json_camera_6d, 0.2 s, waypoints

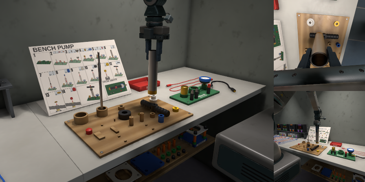R 66 -134 847, 0 94 34, 74 23 -63, 37. Base. Camera 386, 0 -94 -34
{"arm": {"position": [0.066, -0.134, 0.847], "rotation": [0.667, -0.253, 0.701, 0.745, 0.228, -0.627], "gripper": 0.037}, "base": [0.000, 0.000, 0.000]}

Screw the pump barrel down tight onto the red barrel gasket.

{"arm": {"position": [0.113, -0.150, 0.879], "rotation": [0.582, -0.281, 0.763, 0.813, 0.200, -0.547], "gripper": 0.026}, "base": [0.000, 0.000, 0.000]}
